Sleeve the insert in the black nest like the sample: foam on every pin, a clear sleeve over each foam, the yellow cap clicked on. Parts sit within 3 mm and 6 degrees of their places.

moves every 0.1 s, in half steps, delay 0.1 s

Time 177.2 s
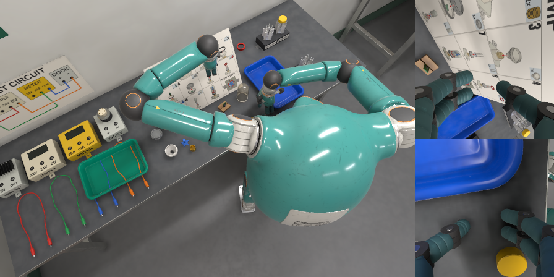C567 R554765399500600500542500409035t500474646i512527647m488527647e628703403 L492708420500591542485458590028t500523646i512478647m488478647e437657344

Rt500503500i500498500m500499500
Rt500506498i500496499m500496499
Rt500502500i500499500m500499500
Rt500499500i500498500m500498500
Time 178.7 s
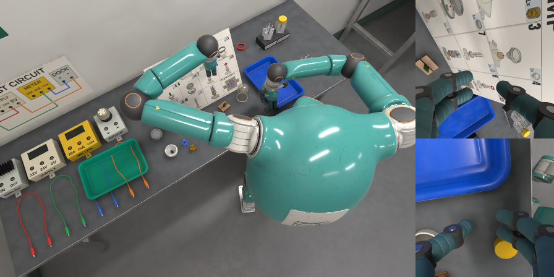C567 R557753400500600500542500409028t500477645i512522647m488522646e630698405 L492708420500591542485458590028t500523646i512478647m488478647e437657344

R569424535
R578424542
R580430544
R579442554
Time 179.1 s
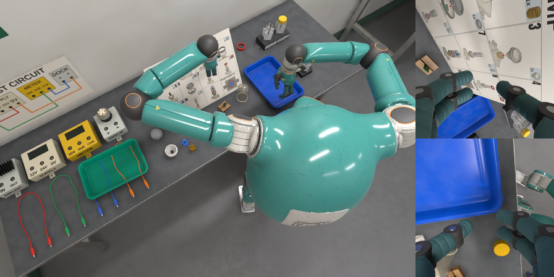C567 R572735408499600500542500409028t500477645i512522647m488522646e644688407 L492708420500591542485458590028t500523646i512478647m488478647e437657343

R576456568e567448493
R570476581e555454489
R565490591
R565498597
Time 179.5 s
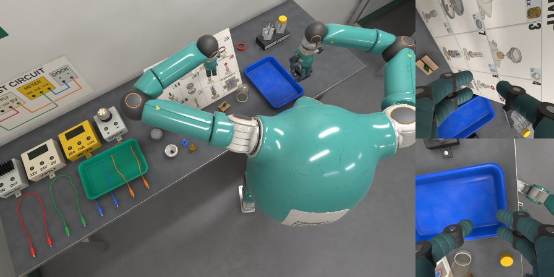C567 R589727424500600500542500409028t500477645i512522647m488522646e659678405 L492708420500591542485458590028t500523646i512478647m488478647e437657343

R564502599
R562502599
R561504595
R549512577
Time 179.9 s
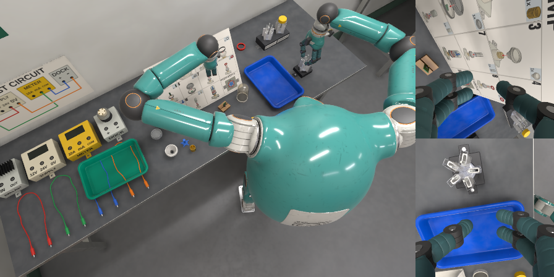C567 R603727445499600499542499409028t500477645i512522647m488522646e665676403 L492708420500591542485458590028t500523646i512478647m488478647e437657344

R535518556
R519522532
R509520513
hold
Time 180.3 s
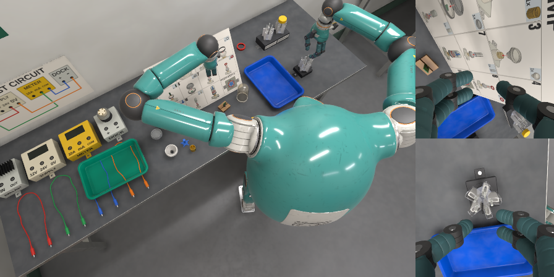C567 R610731456500600499542499409028t500477645i512522647m488522646e663677404 L492708420500591542485458590028t500523646i512478647m488478647e437657344

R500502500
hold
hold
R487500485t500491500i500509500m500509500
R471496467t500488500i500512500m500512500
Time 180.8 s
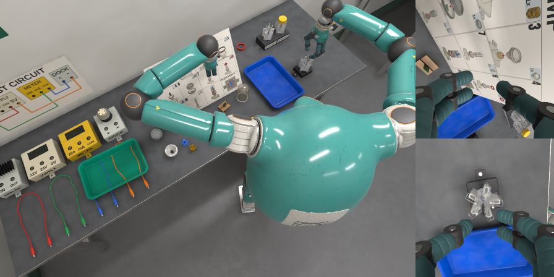C567 R610732456500600500542500409028t500477645i512522647m488522646e664678403 L492708420500591542485458590028t500523646i512478647m488478647e437657344

R449494445i500511500
R431492425
R420490414
R417490409
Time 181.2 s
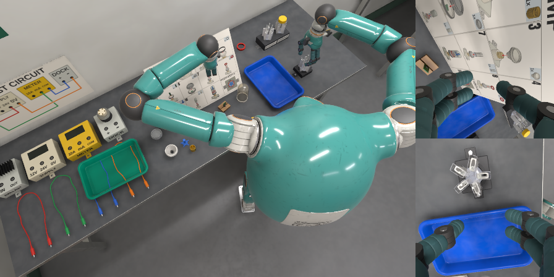C567 R600731445500600500542500409050t500466645i512533647m488533646e662678404 L492708420500591542485458590028t500523646i512478647m488478647e437657344

R417490407
R417490407
R417490407
R417490407
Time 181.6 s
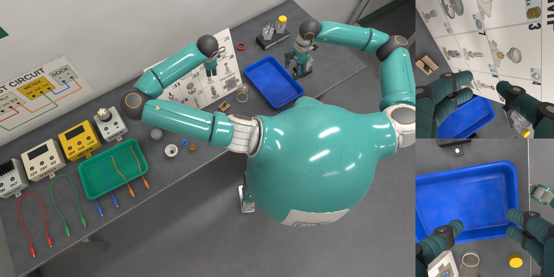C567 R581729424500600500542500409052t500465645i512534647m488534646e653679407 L492708420500591542485458590028t500523646i512478647m488478647e437657344

R415490407
R415490407
R417492407
R419494409
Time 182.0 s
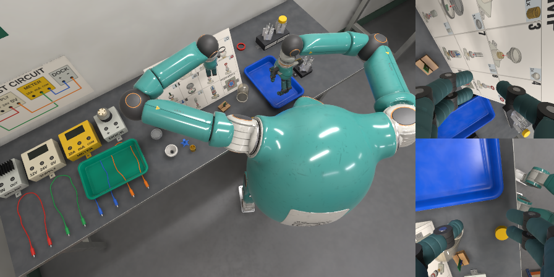C567 R562727404500600500542500409052t500465645i512534647m488534646e636678409 L492708420500591542485458590028t500523646i512478647m488478647e437657344

R428508420
R440530436
R462562460
R482590478
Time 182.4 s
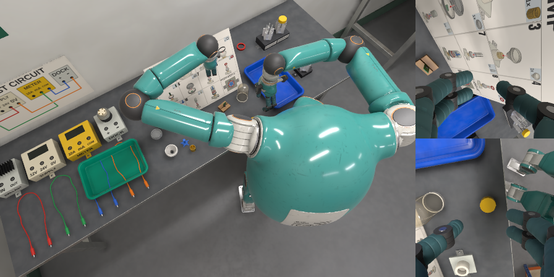C567 R545729387500600500542500409052t500465645i512534647m488534646e617679407 L492708420500591542485458590028t500523646i512478647m488478647e437657344

R493598491
R498590498
R500562500
R500536500
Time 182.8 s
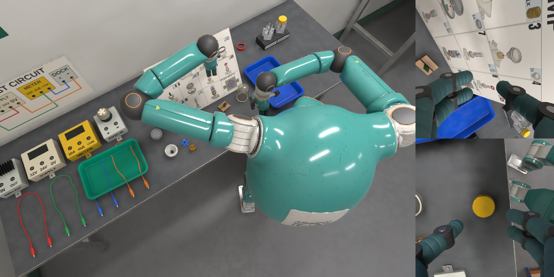C567 R543749384500600500542500409052t500465645i512534647m488534646e614690405 L492708420500591542485458590028t500523646i512478647m488478647e437657344

R500516500
hold
hold
R500508500
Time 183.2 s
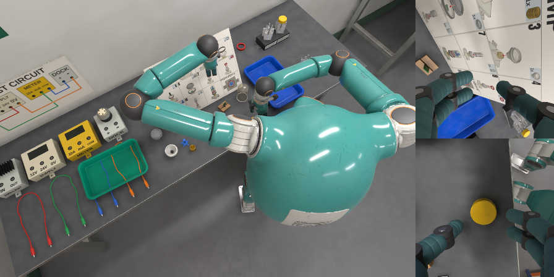C567 R543754384500600500542500409052t500465645i512534647m488534646e615693404 L492708420500591542485458590028t500523646i512478647m488478647e437657344

R500518500
R498530500
R498538502
R498536500
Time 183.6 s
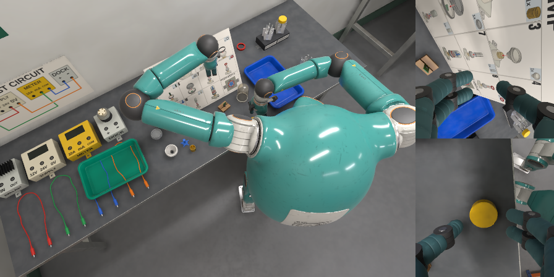C567 R543758384500600500542500409052t500465645i512534647m488534646e615694404 L492708420500591542485458590028t500523646i512478647m488478647e437657344

R500528500
R500518500
R500510500
R500506500
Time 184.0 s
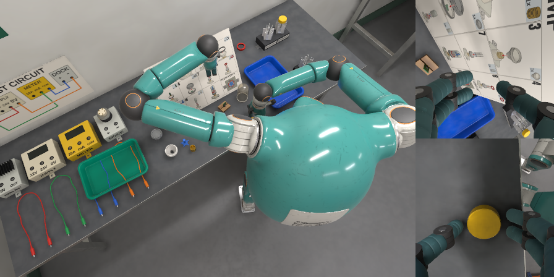C567 R543764384500600500542500409052t500465645i512534647m488534646e614698403 L492708420500591542485458590028t500523646i512478647m488478647e437657344

hold
hold
hold
Rt500508500i500492500m500492500
Rt500501500i500499500m500499500
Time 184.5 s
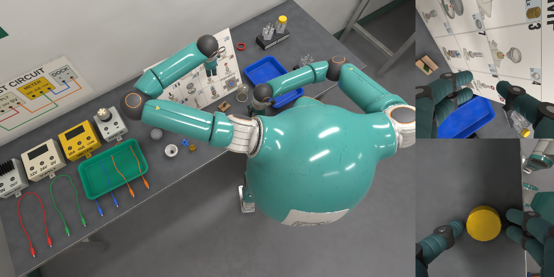C567 R543765384500600500542500409051t500465645i512534647m488534646e614698402 L492708420500591542485458590028t500523646i512478647m488478647e437657344

Rt500505499i500496499m500496499
Rt500505500i500495500m500495500
Rt500505500i500495500m500495500
Rt500504500i500496500
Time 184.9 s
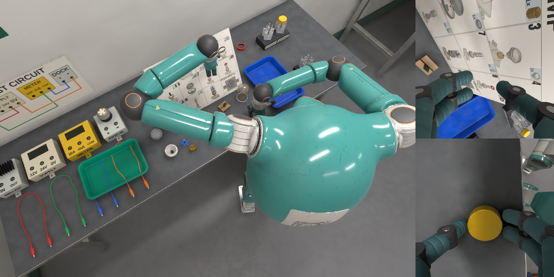C567 R543765384500600500542500409039t500472645i512528646m488528646e614698402 L492708420500591542485458590028t500523646i512478647m488478647e437657344

Rt500499500i500500501m500496500
Rt500502500i500499500m500499500
Rt500506499i500496499m500497499
Rt500506499
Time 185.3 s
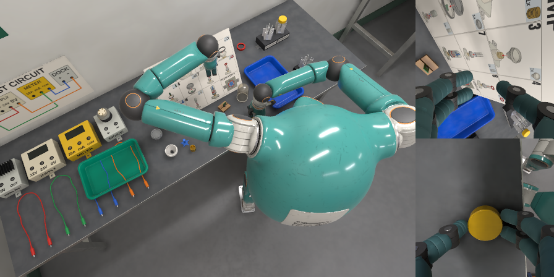C567 R543765384500600500542500409037t500472646i512527647m488526647e614698402 L492708420500591542485458590028t500523646i512478647m488478647e437657344

Rt500504499i500497499
hold
Rt500504499m500497500
hold
hold
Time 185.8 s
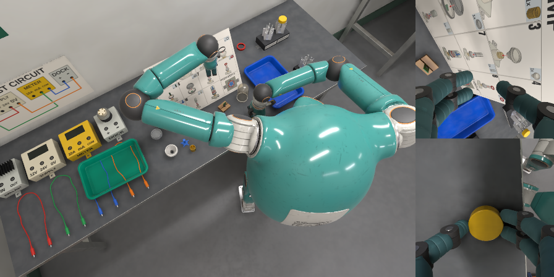C567 R543765384500600500542500409036t500473645i512526646m488526646e614698402 L492708420500591542485458590028t500523646i512478647m488478647e437657344

R500494500i500497499
R500486500
R502470502
R506454505t500505499
